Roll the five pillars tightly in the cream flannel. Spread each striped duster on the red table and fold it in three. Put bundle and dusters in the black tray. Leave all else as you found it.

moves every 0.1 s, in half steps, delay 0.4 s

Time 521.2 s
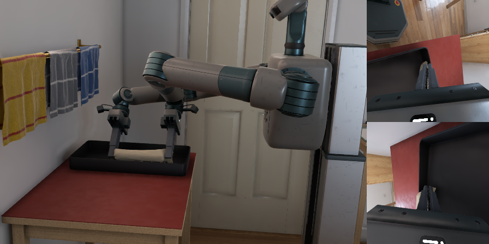C513 R438622621492575434516566573004e512569715 L492619612494575434485434426005e486533580

R503506502 L502508504
R502508507 L502510507
R504510511 L503510510
R505512514e503506502 L503512512
R506512515e504502505 L502512514
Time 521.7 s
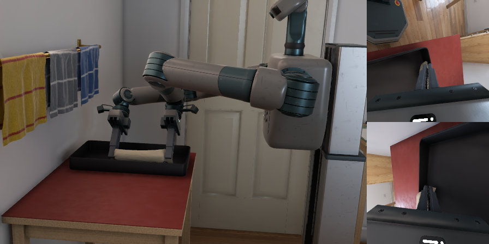C513 R438623621492575434516566573004e512570715 L492620612494575434485434426005e486533580

R505514516 L503512515
R505512519 L504512518
R505514519 L504512521
R505510519 L504512518
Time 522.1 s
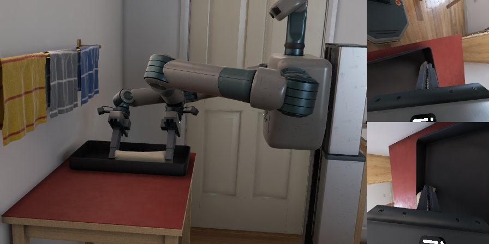C513 R438625623492575434516566573004e513570716 L492622615494575434485434426005e487536582

R503508515 L503510515
R503504510
hold
R503498500
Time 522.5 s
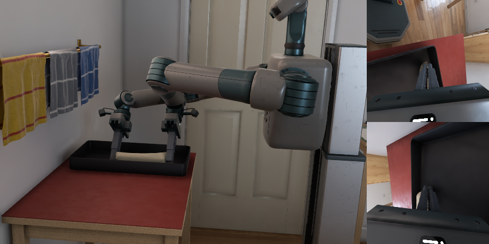C513 R438628627492575434516566573004e515571718 L493624618494575434485434426005e488538586

hold
hold
L500498500
R503498500 L500502500
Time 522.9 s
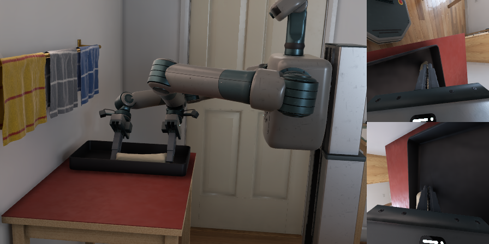C513 R439629628492575434516566573004e516572718 L493625619494575434485434426005e489539587

R503500500 L502504501
R503502500 L502506501e505502509
R503502500 L502506501
R503502500 L500506500
R503502500 L501506498
R503502500 L503508500
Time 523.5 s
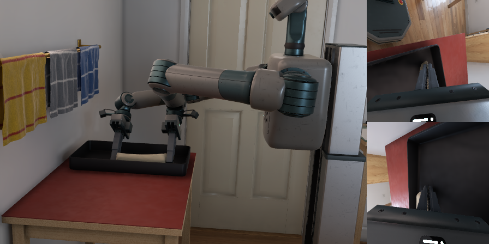C513 R439629628492575434516566573004e516572718 L493626620494575434485434426005e489539587

hold
R503500500 L502504501
hold
hold
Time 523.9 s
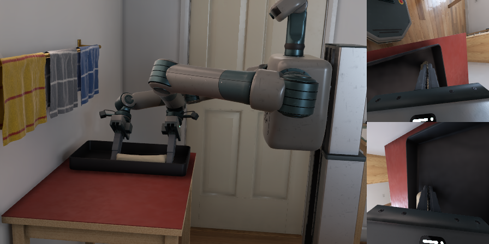C513 R439630629492575434516566573004e516573718 L493628620494575434485434426005e490540588

hold
hold
hold
hold
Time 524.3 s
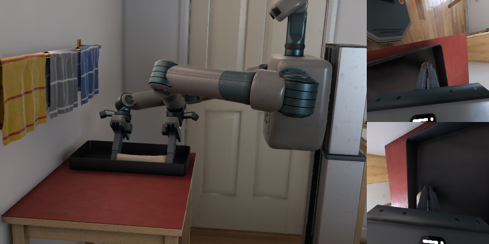C513 R439630629492575434516567573004e516573719 L493628620494575434485434426005e490540589

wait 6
R502498497500500500510 L501496496500500500510
R502496497500500500511 L501494493
R502500497 L499492492
R502498494501500498507 L499492492500500500507
R499496492 L502490491
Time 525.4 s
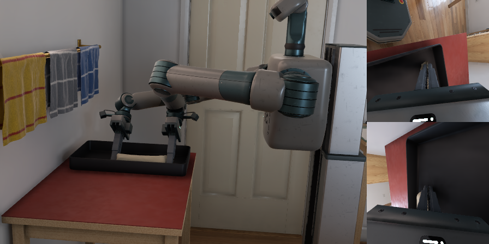C513 R438629629492574433516567573013e516573719 L493628620494575434485434426008e490540588

R496498492501500498504 L505490491500500500503
R489496491 L513490490
R482496494 L519492489
R475494496 L525494491
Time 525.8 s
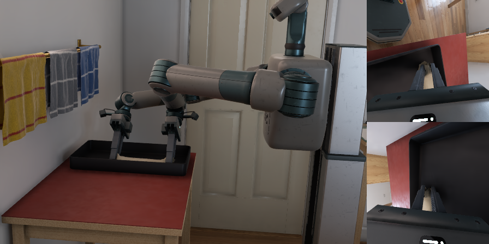C513 R438628628492574434516567573020e516572718 L492627619494575434485434426022e489540588

R476492499 L526492492
R484484501504506495500 L519488495505504496500
R496476505507512491503 L511480493512508494500
R507466508509522485500e492456507 L505472491520512490500
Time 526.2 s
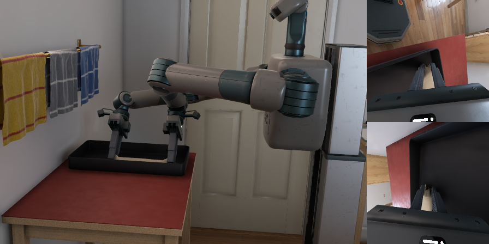C513 R436628628493575434516566573024e514572716 L495626618493575434485434426025e489538586

R513458513513530480500e494448511 L501464488527514488503
R516452515516534477500e494442511 L500460490530516488500
R518450519517536475500e497446510 L499458489530518488505
R519454525511538483500e509454525 L493460489524522488500
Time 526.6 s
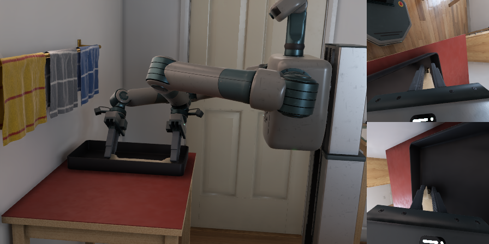C513 R434626628493576436522564573027e512570715 L497624617493578437481437424025e488537585

R518454532505540494504e527464544 L485460486516528492500
R519458540498542503500e545474560 L477462487507532498500
R520458546494542508500e557476570 L470462487502536501504
R520458546491544511500e563480569 L465462486498538503500
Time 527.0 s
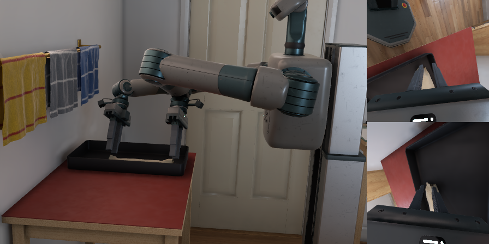C513 R436618631491582444544554572027e512561717 L497618616494587452470452418030e483530573

R520460546491544511504 L463466482496538505500
R520458546492544514500 L462464483495538506500
R520458549492544514500 L462466483495540506504
R520458549492544514500 L464464485495540506500
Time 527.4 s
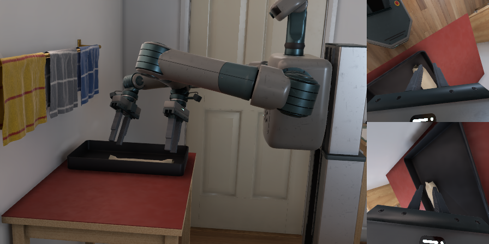C513 R439612638477582447559555559031e519555727 L492612614487590458454457423034e481525565

R520458549493544512504 L464464485495540506500
R520458549491544511500 L463464486497540508500
R520460549491542511500 L464466487497538508500
R518466542493536509500 L470470490496532505500
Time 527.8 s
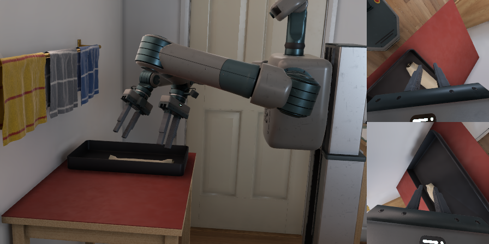C513 R442604647455576453568563537035e532552739 L485606611473588460437453438038e482518561

R514474531495528509500 L479478491498524503503
R508482519498518506500 L488486493499514502500
L494492495
hold
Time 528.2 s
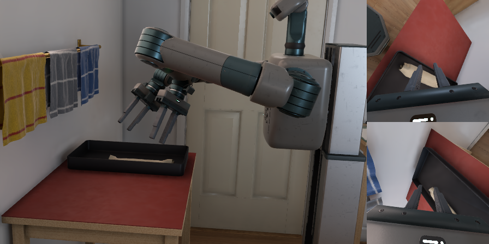C513 R445599655442571461570568520039e539552744 L480601610463586465428450452038e482514557

hold
hold
hold
R502498497
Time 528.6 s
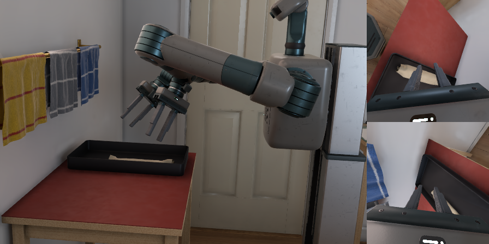C513 R446596658436569466570571512039e543552747 L477599609459585468425449459041e482512554

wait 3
R500494500501504506503 L493494502499506507500
R499488504501508511500 L485486506497510513503
R498480509501512518500 L473478515496518522500
R497472510502516524500 L467472520495522529500
R495468514504518528500 L462468523494526534500e519470535
R495468514504518528504 L460466525495526536500
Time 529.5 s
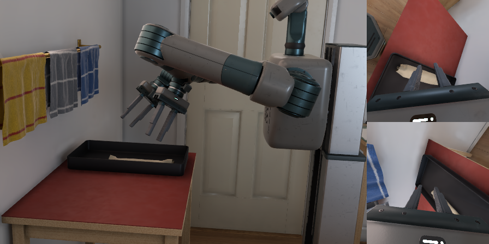C513 R446596658434568467569572511042e544553747 L476598609457585468425447460041e482511555

R495466514502520530500 L459464527495526536500
R496466515502520530500 L459464527495526536504
R497466513504520531500 L459464527493528535500
R497466513504520531503 L461464528493528535506
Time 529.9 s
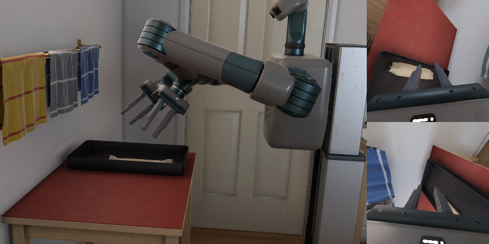C513 R446593660425560473561579507042e545555747 L472595613443577471429436469044e484508559

R497466513504520531500e492526491 L462464529493528535500
R497464513502520530500e490526490 L464464527495526536500
R497466513504518528500 L464462527495526536500
R497464513502518530503 L464462527495526536500
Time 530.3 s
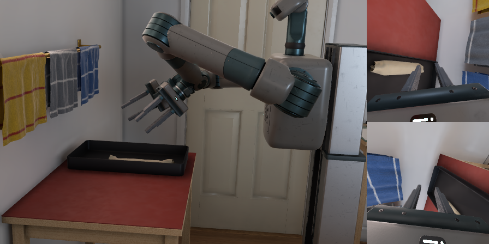C513 R445588663414547483548588503046e546559747 L464589617425563479440422481048e487504564

R497466513504518531500 L462464529496526535500
R494468511504518531500 L461466528495526536503
R490470510503514532500 L457468523496522538500e510500526
R487472507501510534500 L454470520499518540500e507512531
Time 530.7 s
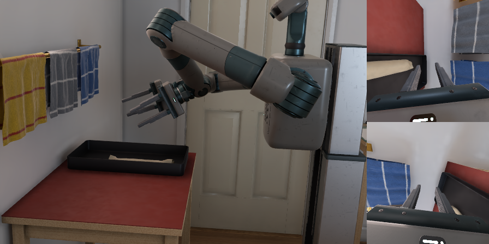C513 R444582666406532494532595500049e545564746 L458584622411545490455411493050e490501568

R485474506503506535500 L451470518503514542500e494532524
R484474505503506535503 L449472516504512544500e481552511
R482476504503506535500 L449474514505510542500e473566499
R482476504503506535500 L449474514505510542503e471570492
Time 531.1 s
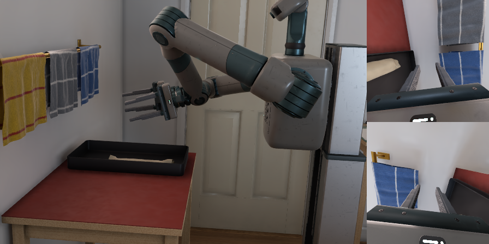C513 R443577668401516504516599499052e543570743 L451578627403526502474403500053e492500572

R484476505503504535500 L452474513504512544500e472572491
R486476505504504534500 L455474513504512544500e475570490
R489480501504504528500 L461478511505510536500e479560491
R493484499503504522500 L471482508504508528500e485548493
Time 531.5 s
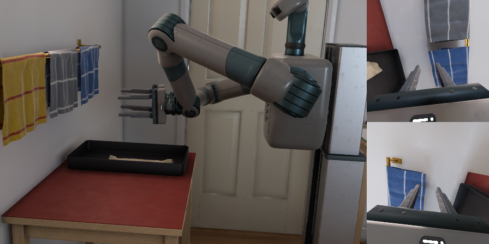C513 R440573670400496508496600500055e543576741 L442574630400502509498400500053e490506574

R496490499 Le491530495
L496494499501502508500
R501494498
hold
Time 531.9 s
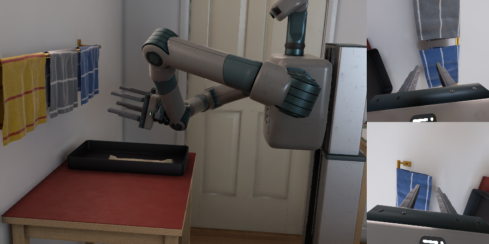C513 R436570671404476510476597503055e542583737 L433570633404476515523403496056e485519572

L501498498
hold
hold
hold
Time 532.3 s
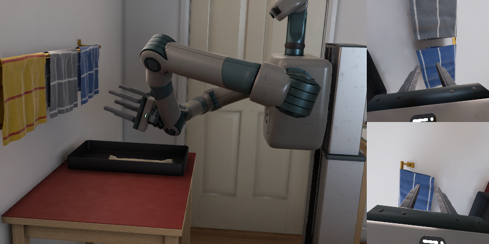C513 R436569671405472511472596504055e542583737 L432569634406471516529404495056e485520572

R501496498
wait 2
R491498498500500503500 L494500498500500503500e495514496
R481498498501500506500 L484500498501498506500e490528490
R467498497501500508500 L471504495501496508500e485544483
R455498496500500510500 L461506495501496511500e483554479
R451496495501500511500 L456508494501496511500e483564479
R449496494501500511500 L454506495500496513500e482568474
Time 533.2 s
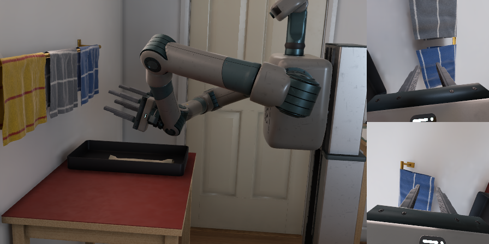C513 R436569671405471511472596503055e541583737 L432569634406471516529404495056e485521572

R450494496501500511500 L454502497501496511500e484568472
R450492496501500511500 L454498497501496511500e487564475
R450488499501500508500 L454494497e490550474
R450486499501500506500 L456488501501500506500e491542475
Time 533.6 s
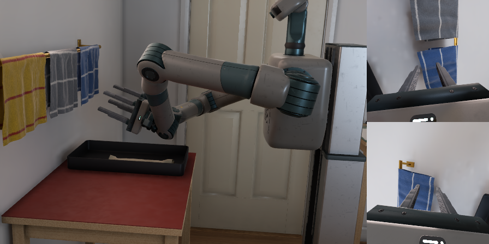C513 R429569671406466511467594504055e538585734 L425570633407466514534406495056e482528569

R450480502 L456482501e490536470
R452478500500500503500 L458480503500500503500e491534473
R460480502e481492485 L463482502e494532478
R470488502e483492487 L472488501e495528484
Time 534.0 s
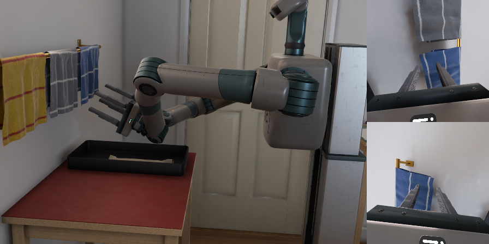C513 R420568670409460511461592505055e534586730 L417570633409460511540408495056e480538565

R483492499
R494494498
L501496498
R501496498
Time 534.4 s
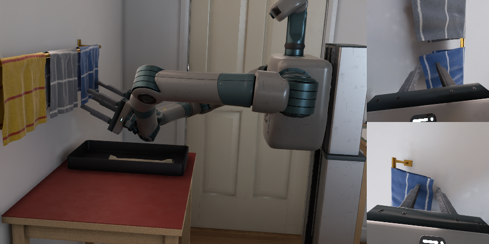C513 R412565671410459511459591505055e529585727 L410568634410459510541409495056e479543560

hold
hold
hold
hold
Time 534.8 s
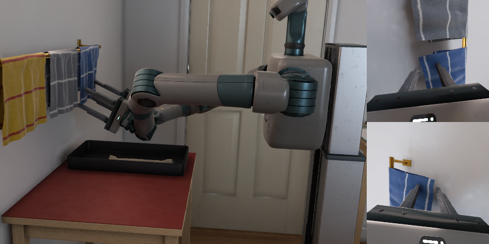C513 R409565671410459511459591504055e528584726 L408567635410458511541409495056e478545559

L501498496
hold
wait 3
R504492498502500501491 L505492496500500500491
R507488498502500501480 L507488498500500500480e499508489
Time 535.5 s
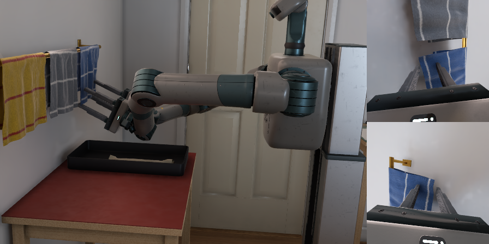C513 R409564671410459511459591505055e528584726 L407567634410458511541409495056e478545559

R508490496 L508490496e497520488
R510496497500500500490 L508496496502500501489e498524486
R510502497 L511502496e499530489
R510500497500500500490 L511500499499500502489e499526492
R511502496500500500490 L512502497499500502500e499526484
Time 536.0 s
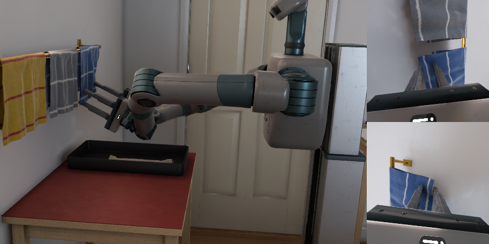C513 R409564672410458511459591505035e528584726 L408566634410458511541409495036e478545558

R512502494500500500492 L511500496500500500487e499524484
R511500496500500500492 L511502496e500520490
R511502496500500500495 L511504496e501514496
Le500506503
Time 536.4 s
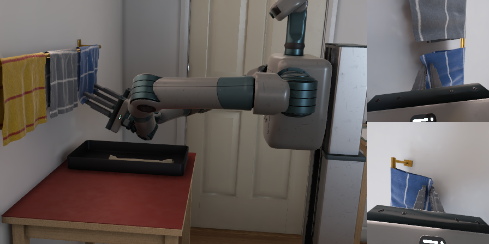C513 R411564671410458511459591505015e529584727 L409567634410458511542409496014e478548556

R507500498
L504498498
hold
hold
